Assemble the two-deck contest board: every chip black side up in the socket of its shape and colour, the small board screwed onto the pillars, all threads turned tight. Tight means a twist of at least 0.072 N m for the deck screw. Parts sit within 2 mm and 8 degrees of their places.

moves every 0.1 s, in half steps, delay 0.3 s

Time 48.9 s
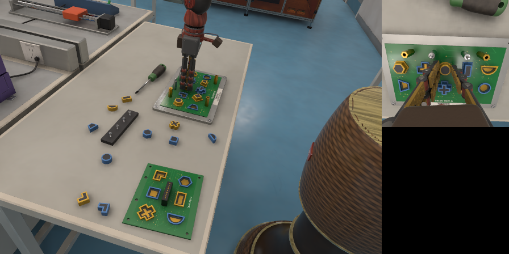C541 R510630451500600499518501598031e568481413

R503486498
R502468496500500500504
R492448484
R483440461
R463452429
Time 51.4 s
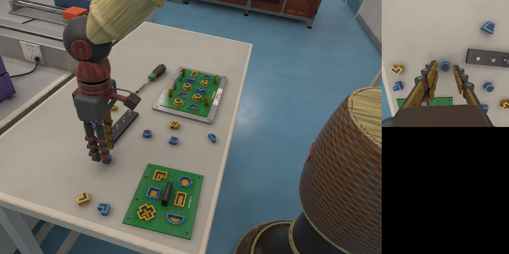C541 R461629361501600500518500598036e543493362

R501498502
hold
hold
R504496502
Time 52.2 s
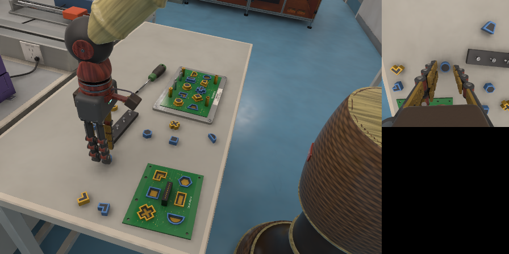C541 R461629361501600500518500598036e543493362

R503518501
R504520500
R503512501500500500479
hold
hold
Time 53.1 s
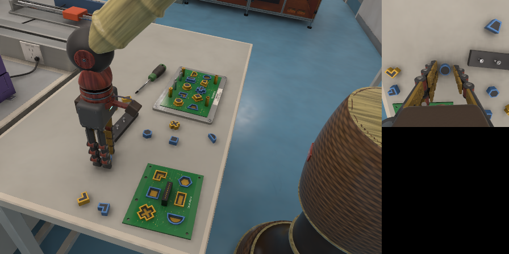C541 R461633361501600500518500598033e542496362

hold
hold
hold
R503492501
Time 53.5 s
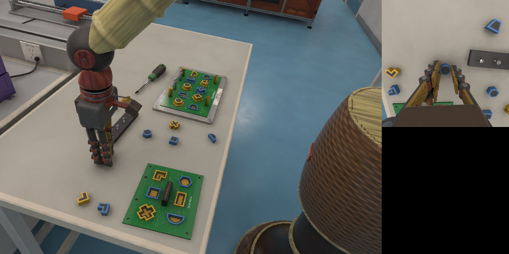C541 R461633361501600500518500598024e542496362

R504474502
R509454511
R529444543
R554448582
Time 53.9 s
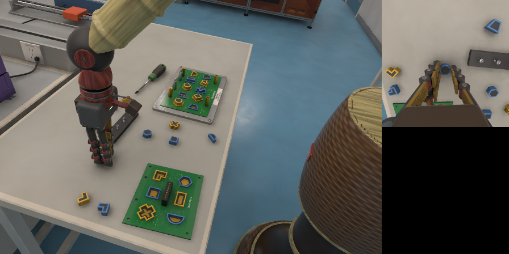C541 R461632361501600500518500598024e543494362

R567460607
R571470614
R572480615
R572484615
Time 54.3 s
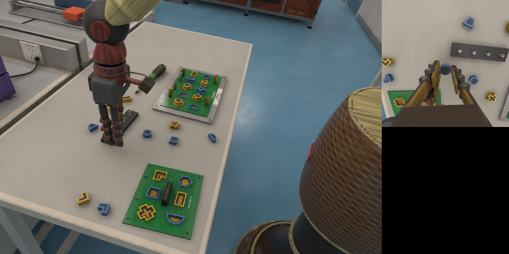C541 R470622376500600499518501598025e550483370

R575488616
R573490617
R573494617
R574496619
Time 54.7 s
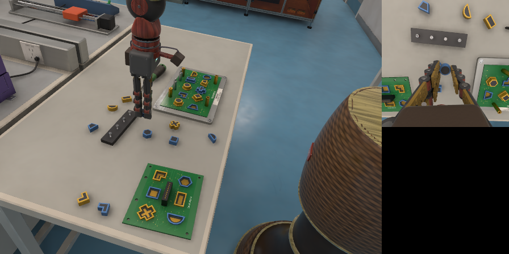C541 R485618400500600499518501598025e559475383

R574498619
R573498617
R575502616
R573504617
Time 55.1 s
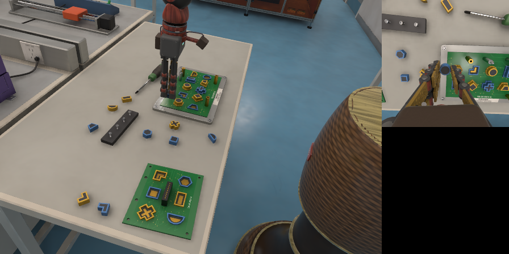C541 R500618425500600499518501598024e567472396

R572506618
R572510618
R571518614
R566524605
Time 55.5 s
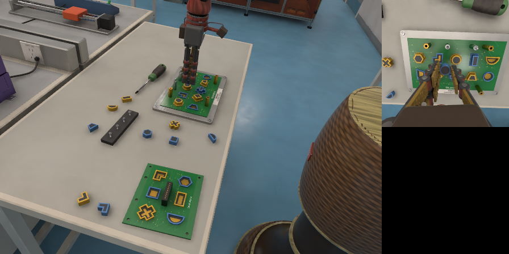C541 R515619449500600499518501598024e574472409

R548528576
R529528546
R512518519
hold
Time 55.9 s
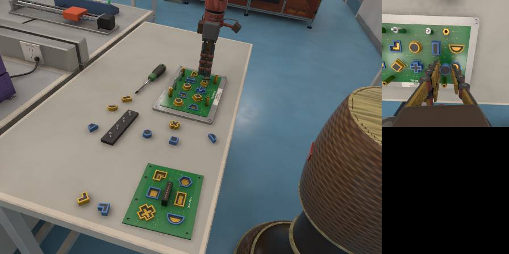C541 R528624470500600498518502598024e580477422

R501496497
hold
hold
hold
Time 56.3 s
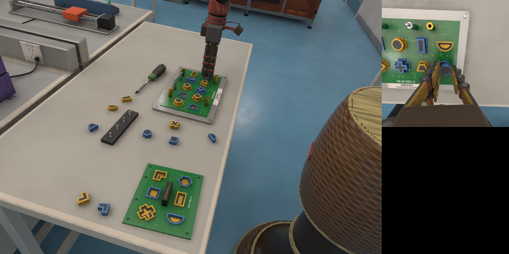C541 R529627473500600499518501598024e580479424

R500496496
hold
R501496494
hold
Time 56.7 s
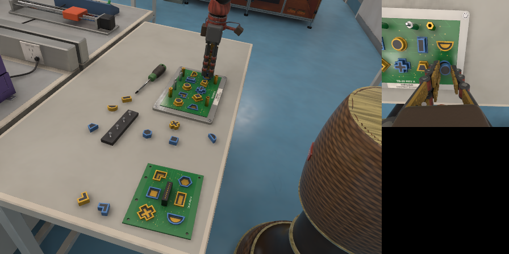C541 R529627473500600499518501598024e580479424

hold
hold
R502502499
R502508499
R501514497
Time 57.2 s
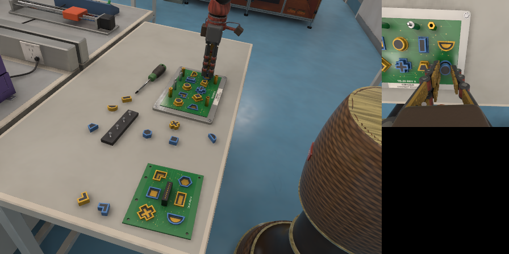C541 R529627472500600499518501598024e580479423

R501514497
hold
R503502498
hold
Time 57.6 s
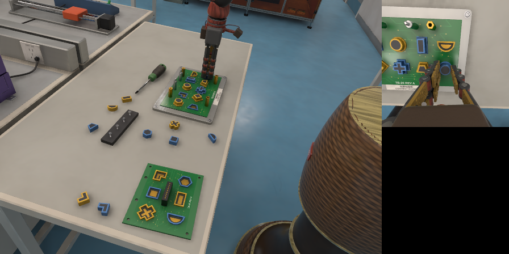C541 R529630472501600499518501598024e579481424

hold
R502502496500500500510
R502502496500500500508
hold
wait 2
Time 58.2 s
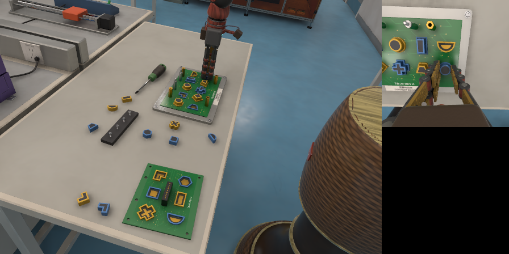C541 R529630472500600499518501598024e579481424

hold
hold
hold
R503486498
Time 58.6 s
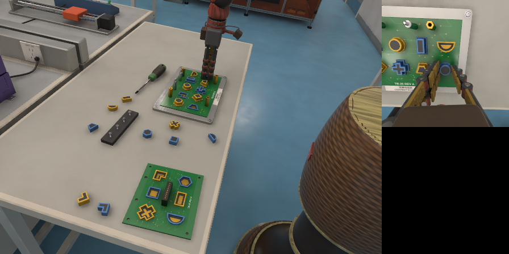C541 R529630472500600499518501598031e579481424

R499470494500500500496
R479456478500498500497
R457452454500492500500
R430458430500480500500
R414468415500470500500
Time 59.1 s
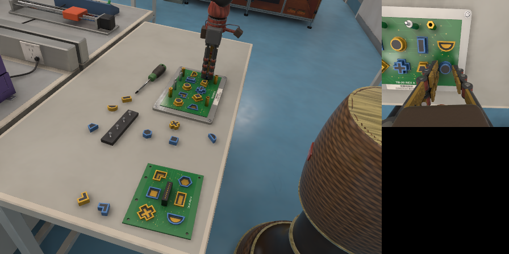C541 R529627472500600499518501598032e579478422

R408480406500466500500
R408486406500462500500
R409490408498460501500
R409490411498460501500
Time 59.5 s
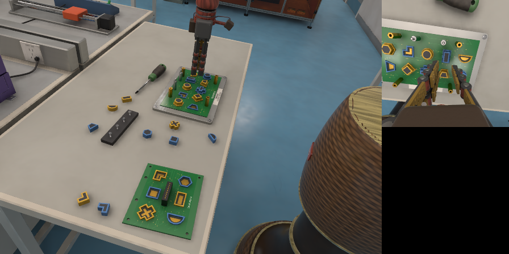C541 R513619457501600500502500600029e572475411

R408494409498462501500
R408496409498462501500
R409500408498460501500
R409500411499460503500
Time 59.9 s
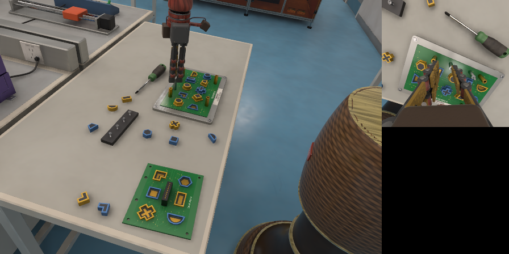C541 R494618438501600500474500597029e562478401

R409504411499462503500
R409506411499462503500
R412510411498460501500
R413514413498462501500
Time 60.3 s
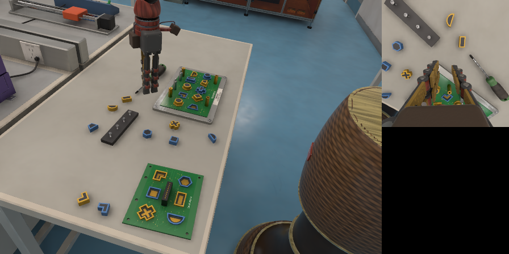C541 R474618418501600500448501585029e552486391

R415522417499468503500
R422528424499476503500
R444530445499486503500
R471528469
